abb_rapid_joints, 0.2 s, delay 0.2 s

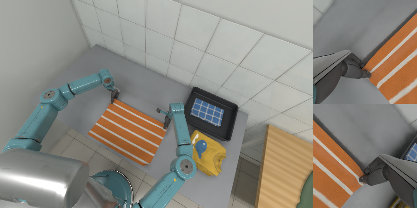R joints 98 27 -82 62 84 -90 32, 607 -202 818, -60 0 -80, 80 5 -60, 0, tips 15 42 124, 19 53 126, 4 46 125. L joints 97 27 -79 63 81 -92 32, 604 195 818, -60 1 -80, -80 6 60, 0, tips 17 -42 126, 21 -54 126, 5 -49 126. Torso joints 167. Base. Camera 277 -230 1692, 45 15 -88, 44 -89 7
T_ROB_R: MoveAbsJ [98.5,27.4,-82.0,61.9,83.7,-90.4,31.6], vmax, fine, tool0;
T_ROB_R: g_MoveTo 0.0;
T_ROB_R: Set_thumb [14.7,42.1,124.5];
T_ROB_R: Set_index [19.3,53.2,126.4];
T_ROB_R: Set_middle [3.9,46.5,125.4];
T_ROB_L: MoveAbsJ [97.0,26.6,-79.0,62.7,81.3,-92.2,31.8], vmax, fine, tool0;
T_ROB_L: g_MoveTo 0.0;
T_ROB_L: Set_thumb [16.8,-42.3,125.7];
T_ROB_L: Set_index [20.5,-53.7,126.3];
T_ROB_L: Set_middle [5.5,-49.1,126.3];
Set_torso [166.6];
Set_base [0.0,0.0,0.0];

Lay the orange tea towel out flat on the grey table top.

T_ROB_R: MoveAbsJ [97.8,24.6,-82.2,55.8,83.5,-90.0,28.4], vmax, fine, tool0;
T_ROB_R: Set_thumb [17.4,61.7,116.5];
T_ROB_R: Set_index [19.4,37.5,120.1];
T_ROB_R: Set_middle [4.8,40.1,121.8];
T_ROB_L: MoveAbsJ [96.3,24.1,-79.2,57.2,81.1,-91.6,28.9], vmax, fine, tool0;
T_ROB_L: Set_thumb [16.9,-66.7,116.1];
T_ROB_L: Set_index [19.6,-38.6,120.1];
T_ROB_L: Set_middle [4.8,-40.8,121.6];
Set_base [-0.1,0.0,0.0];
